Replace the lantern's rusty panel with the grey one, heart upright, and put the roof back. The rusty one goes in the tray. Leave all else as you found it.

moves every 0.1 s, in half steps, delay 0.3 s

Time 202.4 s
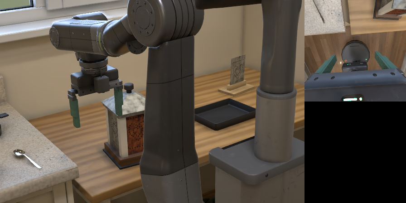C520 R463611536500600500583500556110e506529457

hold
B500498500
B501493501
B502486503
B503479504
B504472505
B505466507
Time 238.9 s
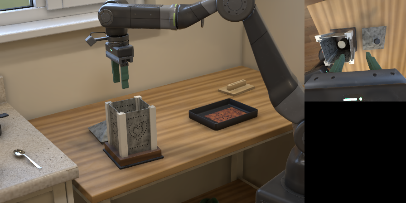C520 R470616621501600499456501590061e552550584

R479584548
R488580528
R495566513
R501546504
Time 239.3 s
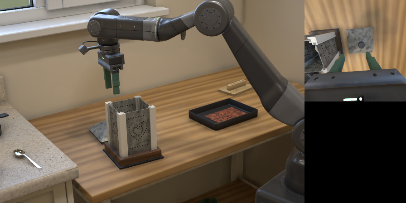C520 R462634639501600499456501590061e541561593

R502526501
R503510499
hold
hold
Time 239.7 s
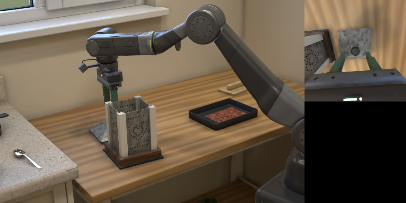C520 R461645641500600499456501590061e538564595

R502496501
hold
hold
R502516501
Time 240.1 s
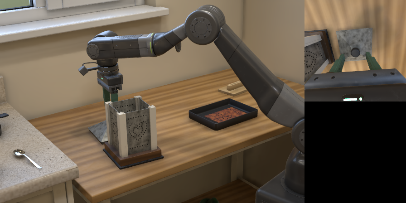C520 R461646641500600500456501590061e538564595

R502534501502502501500
R502538501
R503530499
R503516499
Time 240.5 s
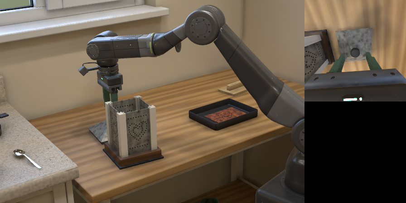C520 R461650641500600500457500590061e537565595

hold
hold
hold
hold
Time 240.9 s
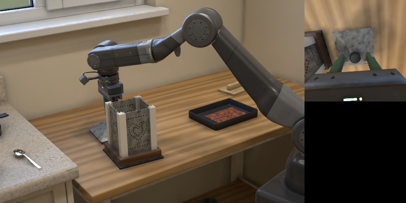C520 R461654641500600500457500590061e536566596

R502498501500500500460
R502498501500500500460
R502498501500500500460
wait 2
R504498499499500502460
hold
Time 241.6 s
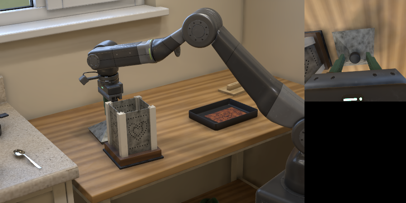C520 R461654641500600500457500590041e536566596

hold
hold
hold
hold
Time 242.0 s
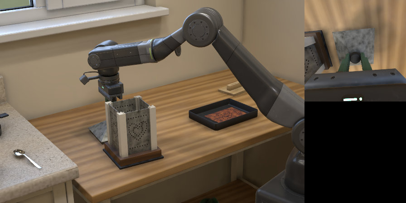C520 R461654641500600500457500590029e537566596

hold
R502476501
R503452499
R503422497
R504402495
R505390491
R509388486
R514386477
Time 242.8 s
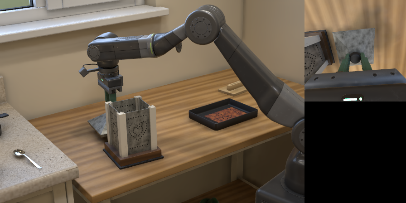C520 R461642641500600500457500590029e540562594

R517388468
R523394457
R528404444500498500500
R537424428
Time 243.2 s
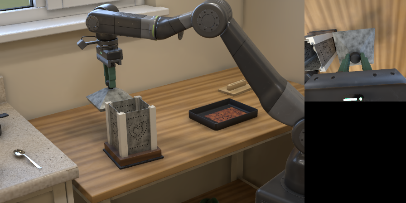C520 R463617637500600500457500590029e545556590

R545446414
R548476404
R548506404
R540532421
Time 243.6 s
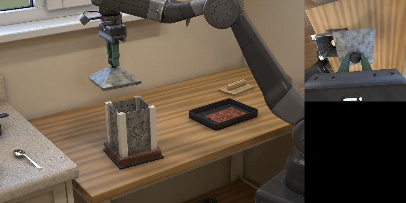C520 R470598623500600500456499590029e555547582

R530542443
R520540467
R512530483
R506516496
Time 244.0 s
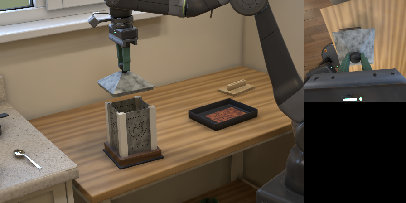C520 R479603602500600500456499590029e567539574

hold
hold
hold
R503508499
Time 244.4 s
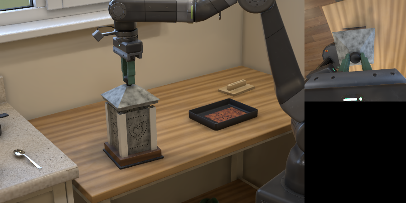C520 R480608600500600500456500590029e568539573

R503518497501502498500
R503518499
R502514501
R502512501
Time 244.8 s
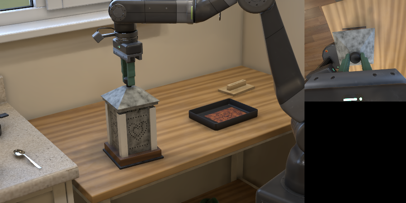C520 R480610600501600500457500590029e568539573

R503510499
hold
R504500499
hold
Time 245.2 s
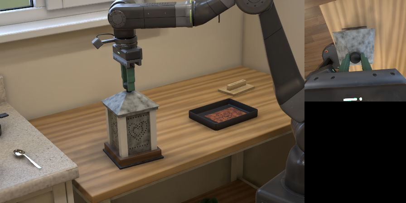C520 R480613600501600500457500590029e567539573

hold
R504500501500500500531
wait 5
R503500499
hold
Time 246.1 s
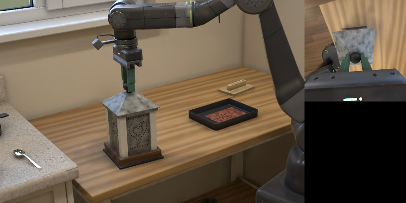C520 R480614600501600500457500590055e567539573

R502486501
R502464501
R513438498499500502540
R530416491499500502540
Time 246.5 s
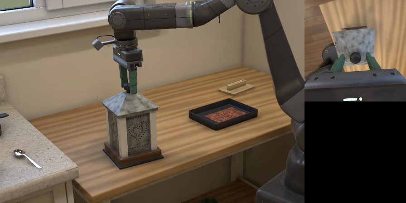C520 R480613600501600500457500590060e567539573

R549414485500500500540
R566432480500500500540
R565454482500500500540
R551474486500500500529
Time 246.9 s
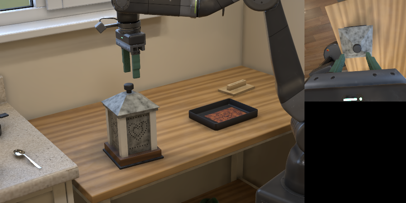C520 R487595597500600500457500590071e574536572

R530488491
R514494496
hold
R502500501
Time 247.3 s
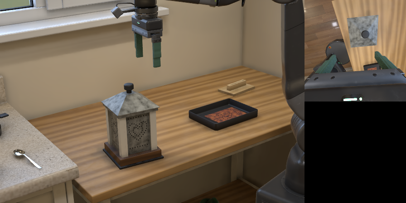C520 R496590595500600500457499590110e586532570

hold
hold
hold
hold
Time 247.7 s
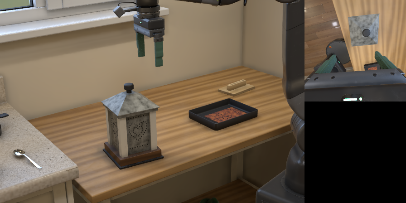C520 R497590595500600500457500590110e586532570

hold
hold
hold
hold
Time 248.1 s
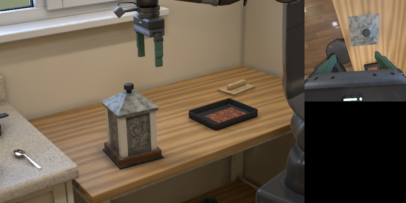C520 R497590595500600500457500590110e586532570

done
